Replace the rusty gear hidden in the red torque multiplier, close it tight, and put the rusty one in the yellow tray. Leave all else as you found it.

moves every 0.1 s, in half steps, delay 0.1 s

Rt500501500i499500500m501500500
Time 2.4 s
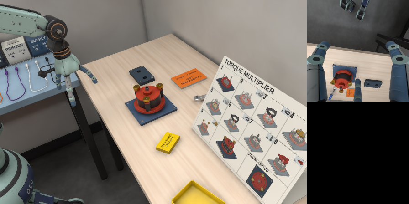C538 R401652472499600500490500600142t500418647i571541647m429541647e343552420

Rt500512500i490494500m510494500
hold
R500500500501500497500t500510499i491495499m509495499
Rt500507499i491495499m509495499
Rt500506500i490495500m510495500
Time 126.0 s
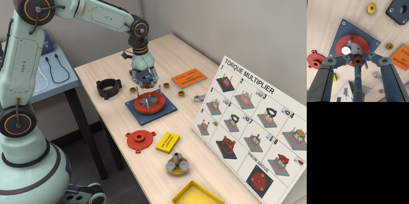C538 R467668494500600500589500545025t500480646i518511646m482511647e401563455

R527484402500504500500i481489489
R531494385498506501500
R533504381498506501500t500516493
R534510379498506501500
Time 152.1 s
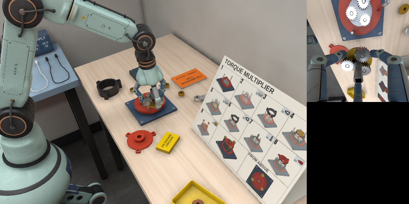C538 R474665463500600499598500480064t500460646i535520646m465520646e400560445

R473488598
R476498587
R478506572
R485518549
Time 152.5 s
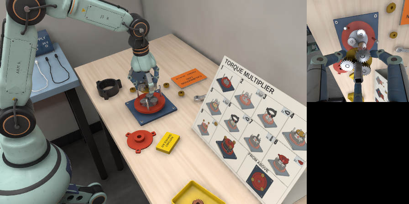C538 R468664483500600499598500480064t500460646i535520646m465520646e399560450

R494530525
R498544508502500499500
R499548503
R500538500
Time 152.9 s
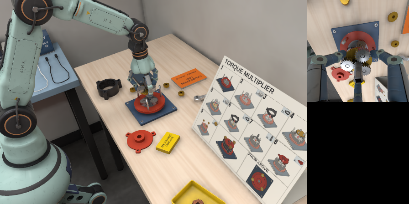C538 R467673488500600499598500480064t500460646i535521646m465520646e401562454

R500522500
R499510498
hold
hold
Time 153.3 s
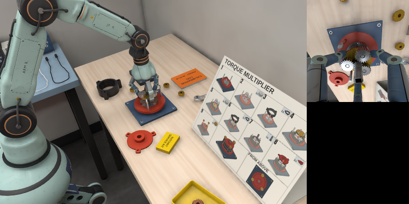C538 R467678488500600500598500480064t500460646i535521646m465520646e404564455

hold
R500502500
R500506500
R500510500500498500500
R500508500
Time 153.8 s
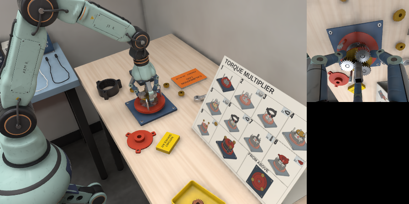C538 R467679488500600500598500480064t500460646i535521646m465520646e404564455

R500508500
R500506500
hold
hold
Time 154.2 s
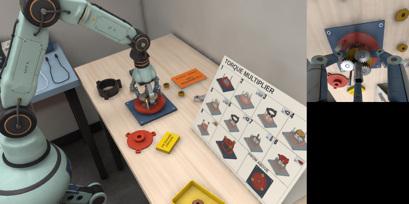C538 R467681488500600500598500481064t500460646i535521646m465520646e406565456

hold
R497502499
R497508499
R498508501
R500508500t500523493i470484488m530484488
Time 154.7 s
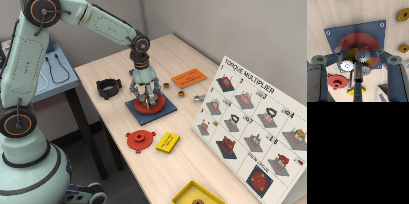C538 R466682488500600500598500481064t500460646i535521646m465520646e406565456

Rt500508499i489494498m511494498
Rt500499500i501500500m499500500
Rt500497500i502501500m497501500
Rt500495500i504502500m496502500
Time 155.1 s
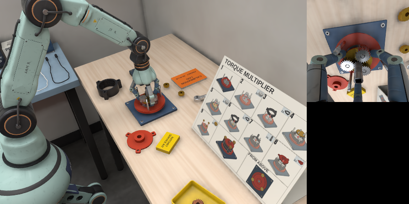C538 R466683488500600500598500481067t500459646i536521647m464521646e407566456

Rt500492500i507504500m493504500
Rm495503500
Rt500496500i503502500
R500498500t500499500
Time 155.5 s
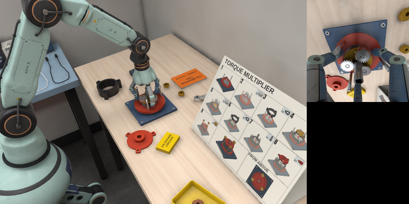C538 R466683488500600500598500481081t500451646i542525647m458524646e407566456

R500488500
R500472500
R498458501
R498450501
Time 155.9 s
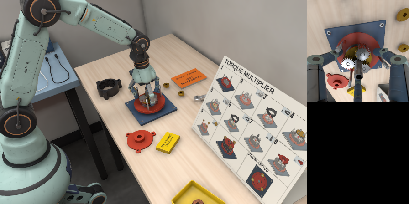C538 R466680488500600500598499481083t500450646i543525647m457525646e405565456

R500446500
R500446500t500494500i505503500m495503500
R493450504501496502500t500486500i513507500m487507500
R481458514501490502500
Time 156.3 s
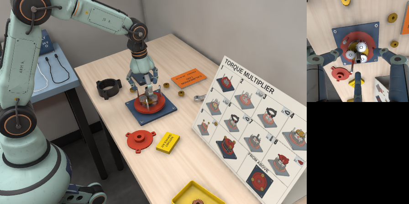C538 R466669488501600500598499481085t500449646i544526647m456525646e400561453

R455472534500482500500t500492500i508504500
R432488553500476500500
R417504564498472501500
R411512569500470500500
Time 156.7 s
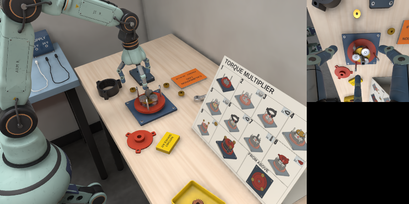C538 R457663495501600500600499494111t500436647i555532647m445532646e393558452

R407518573501468502500
R406522572501468502500
R407528571501466502500
R409532570501468502500
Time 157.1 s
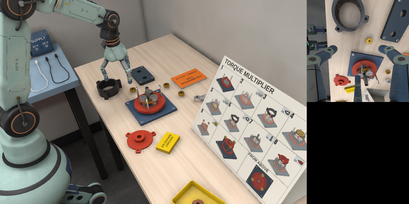C538 R437666510501600499598499517111t500436647i555532647m445532646e388557455

R421536562501472502500
R430542554501474502500
R457538533501480502500
R482530516501488502500
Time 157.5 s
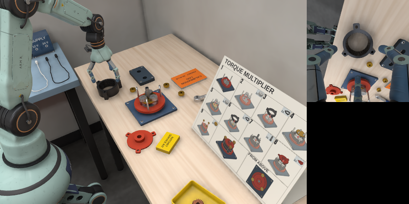C538 R419674524501600499592499539112t500436647i555532647m445532646e387559462

R494516506
hold
hold
hold
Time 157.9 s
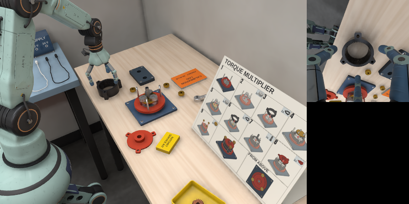C538 R416678526500600500590500544112t500436647i555532647m445532646e388560465

R500510500
R500522500
R500538500
R500552500
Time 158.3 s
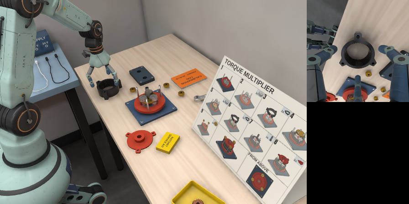C538 R416681526500600500590500544112t500436647i555532647m445532646e389561466

R500550500503500501500
R500540500
R500528500
R500518500
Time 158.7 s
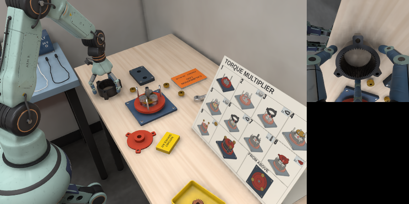C538 R416691526500600501590500544112t500436647i555532647m445532646e392564471

R500508500
hold
hold
Rt500507500i496498500m505497500
hold
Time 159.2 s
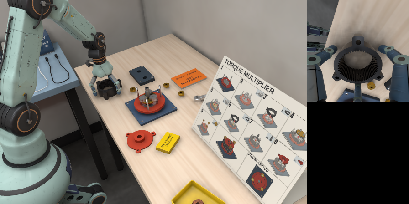C538 R416693526500600501590500544112t500436647i555532647m445532646e393565472

Rm505497500
Rt500501500i496498500m505497500
Ri496498500m505497500
Rt500501500i496498500m505497500
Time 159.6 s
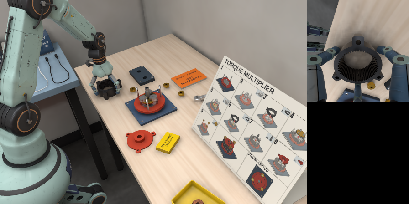C538 R416693526500600501590500544099t500443647i551529647m451528646e393565472

Rt500503500i496498500m501500500
Rt500504500i496498500
Rt500499500i501500500
Rt500517499i477486497m525485497
Rt500537492i454473484m548472483
Rt500551482i441466467m560465466
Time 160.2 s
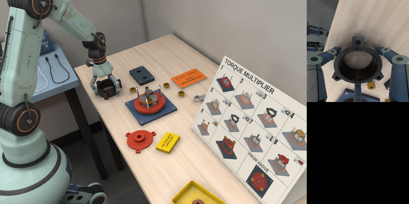C538 R416693526500600501590500544094t500445647i547527647m452528646e393565472

hold
hold
Rt500548483
hold
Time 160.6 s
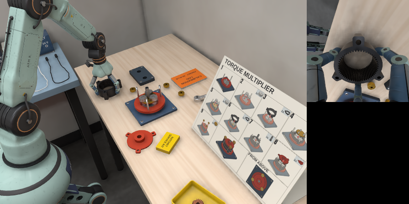C538 R416693526500600501590500544091t500447646i546527647m454527646e393565472

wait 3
R501498502
hold
hold
R500490500
R502476499
R503454498
R507436493
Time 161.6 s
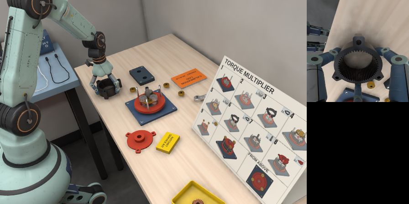C538 R417691526500600501590500544091t500447646i546527647m454527646e392565471

R524418481
R540412469i441467467
R556424457
R567438448497498499500
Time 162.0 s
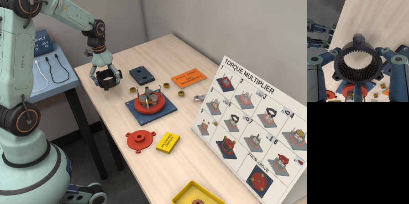C538 R421676523500600501590500544091t500447646i546527647m454527646e388559462

R573452444
R577462441
R580470439
R582474438
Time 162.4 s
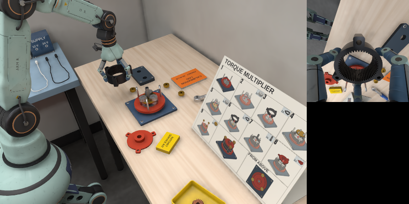C538 R437666511500600501589500545091t500448646i546528647m453527646e388557454

R580478439
R579482438499498498500
R577490441
R567498448
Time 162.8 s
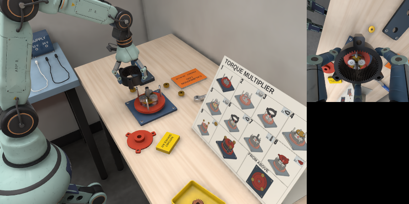C538 R455662497499600501589500545091t500448646i546528647m453527646e393558452

R552508462
R532518476
R514520489
R502516496
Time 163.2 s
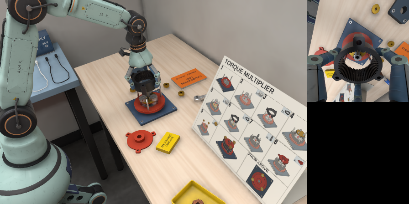C538 R466664489500600501589500546091t500448646i546528647m453527646e399561452

R500506500
R498498501
hold
hold
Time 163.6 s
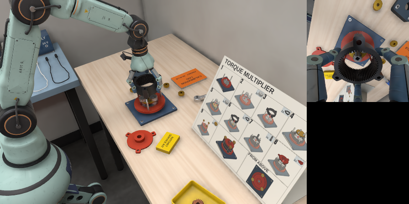C538 R467668488500600500589500545091t500448646i546528647m453527646e400561453

R497498499500498500500
R496504498
R497506499
R500506500
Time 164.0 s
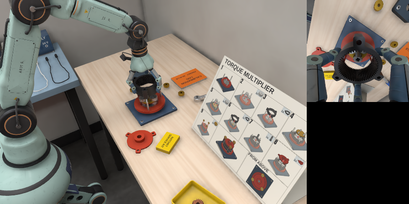C538 R466669488500600500589500546091t500448646i546528647m453527646e400561453

R500506500
R499504498
hold
hold
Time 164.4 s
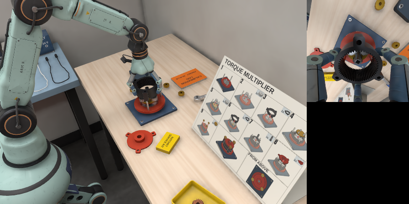C538 R466671488500600500589500546091t500448646i546528647m453527646e401562453

hold
hold
R498502501
R498508501
R500512500
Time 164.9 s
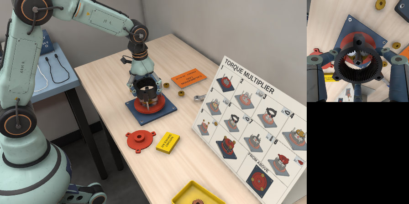C538 R466672488500600500589500546091t500448646i546528647m453527646e401562454

R500510500
R499508498
R499506498
R500506500m559467466
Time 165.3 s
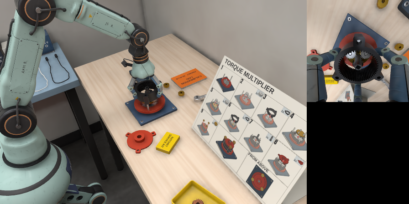C538 R466676488500600500589500546091t500448646i546528647m453527646e403563454

R498504501
hold
hold
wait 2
R500494500500498500500
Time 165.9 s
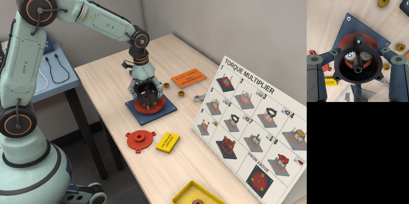C538 R466677488500600500589500546091t500448646i546528647m453528646e404564455

R499494498
R497494499
hold
hold
R497504499
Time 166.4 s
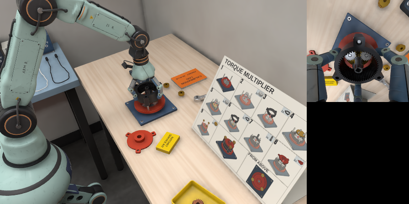C538 R466677488500600500588500547091t500448646i546528647m453528646e404564455

R497514499
R498520501
R498520501
R500516500
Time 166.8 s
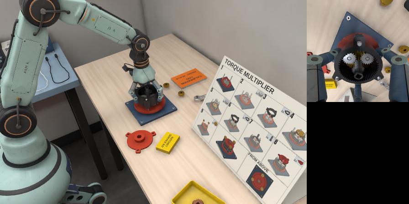C538 R466682488500600500589500547091t500448646i546528647m453528646e405565456

R500516500t500537490i452473480m549473480
R497508499t500513499i482490498m518490498
R497500499t500499500i501501500m499500500
Rt500497500i503501500m498501500
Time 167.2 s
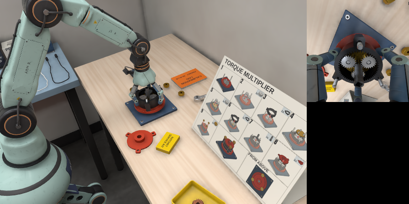C538 R466684488500600501588499547092t500448646i546529647m452529646e407566456

Rt500495500i504502500m497502500
Rt500492500i506502500m495502500
Rt500494500m495502500
Rt500497500i502500500m498500500
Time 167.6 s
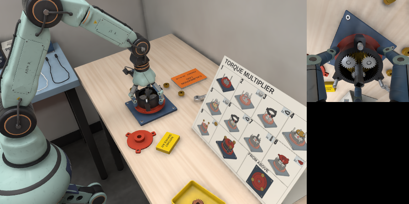C538 R466684488500600500588500547104t500440646i552531647m448531646e407566456

R500498500i500499500m501499500
R500488500
R500472500
R500458500
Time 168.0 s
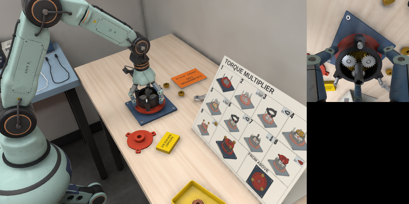C538 R466683488500600500588500547106t500439646i553531647m447530646e406566456

R500448500
R500444500
R499448498t500506500i495497500m506497500
R501450497t500512500i490494500m511494500
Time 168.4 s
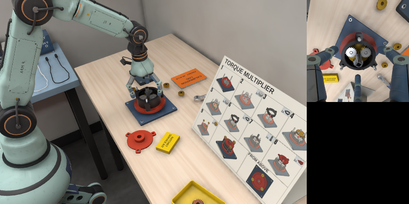C538 R466671488500600500588500547105t500439646i552531647m448530646e402562454

R500456493i490494500m511494500
R496468479t500507500i490494500m511494500
R491480463500502500500t500504500i490494500m511494500
R487490445t500504500i490494500m510494500
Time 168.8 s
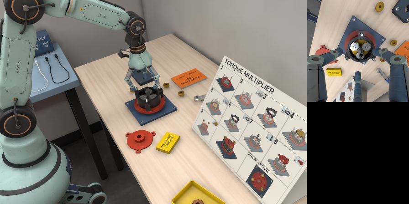C538 R465663485500600501588500547079t500451646i541524647m460523646e397560451

R486498431t500511500i490494500m509494500
R485506422498502501500t500511500i496497500m504497500
R484510421t500511500i496497500m504498500
R484514421t500504499i492495498m508496498
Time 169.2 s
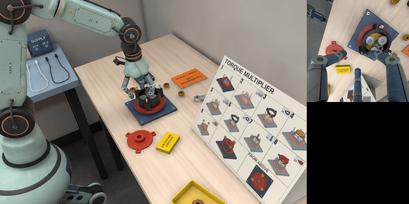C538 R462663470500600501589500545057t500462646i532518647m470517646e392557446

R484518421t500518494i473485488m526485488
R485524422498502501500t500508498i490495497m509495497
R486530424t500498502i507504503m492504503
R488540435499502498500
